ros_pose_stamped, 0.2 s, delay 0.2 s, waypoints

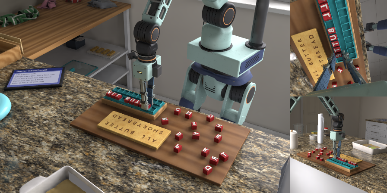R 492 19 67, 0 -1 -100, -98 -22 0, 23. Base. Camera 1244 753 785, -59 -59 -55, -70 72 -2
pose: {position: {x: 0.4920, y: 0.0193, z: 0.0666}, orientation: {x: 0.780, y: -0.626, z: 0.004, w: 0.002}}
gripper: {position: 0.0232}
base: {forward: 0.0000, left: 0.0000, turn_left: 0.000}

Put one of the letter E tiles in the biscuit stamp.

pose: {position: {x: 0.4921, y: 0.0198, z: 0.0665}, orientation: {x: 0.784, y: -0.620, z: 0.002, w: -0.001}}
gripper: {position: 0.0337}
base: {forward: -0.0002, left: 0.0001, turn_left: 0.000}
